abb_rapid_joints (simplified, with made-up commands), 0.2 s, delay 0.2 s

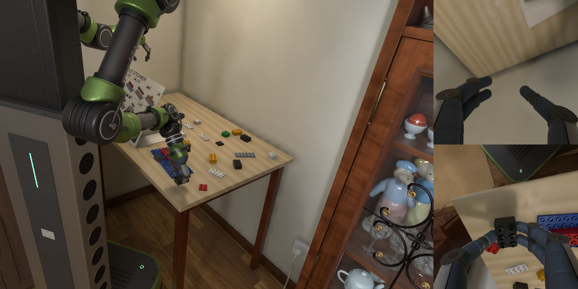R joints 6 -47 125 -37 -95 -50, 146 -307 51, 14 -10 -99, 64 77 1, 25, tips 0 -20 144, 12 22 146, -12 22 146. L joints -7 49 56 -38 -103 -63, 782 206 280, 37 1 -93, -35 93 -13, 44, tips 0 31 145, 12 -30 147, -12 -30 147. Torso joints 703. Base. Camera -706 -623 698, 85 20 -48, 28 -95 11
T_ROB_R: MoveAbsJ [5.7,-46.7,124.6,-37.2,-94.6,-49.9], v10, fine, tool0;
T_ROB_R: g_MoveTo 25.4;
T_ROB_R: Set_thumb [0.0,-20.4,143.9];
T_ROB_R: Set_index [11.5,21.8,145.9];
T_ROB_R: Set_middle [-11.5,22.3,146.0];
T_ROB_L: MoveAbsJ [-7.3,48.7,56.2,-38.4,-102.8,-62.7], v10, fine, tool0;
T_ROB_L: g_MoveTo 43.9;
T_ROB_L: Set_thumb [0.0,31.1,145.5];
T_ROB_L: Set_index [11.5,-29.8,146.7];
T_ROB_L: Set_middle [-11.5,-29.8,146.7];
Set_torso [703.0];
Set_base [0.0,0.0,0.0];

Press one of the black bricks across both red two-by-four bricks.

T_ROB_R: MoveAbsJ [-2.9,-45.5,127.2,-40.1,-79.1,-74.0], v200, fine, tool0;
T_ROB_R: g_MoveTo 10.9;
T_ROB_R: Set_thumb [0.0,2.5,134.3];
T_ROB_R: Set_index [11.5,1.8,138.9];
T_ROB_R: Set_middle [-11.5,2.3,139.0];
T_ROB_L: MoveAbsJ [-7.3,48.8,56.1,-38.4,-102.8,-62.7], v10, fine, tool0;
T_ROB_L: g_MoveTo 44.3;
T_ROB_L: Set_thumb [0.0,31.4,145.5];
T_ROB_L: Set_index [11.5,-30.2,146.8];
T_ROB_L: Set_middle [-11.5,-30.2,146.8];
Set_base [-0.1,0.0,0.0];
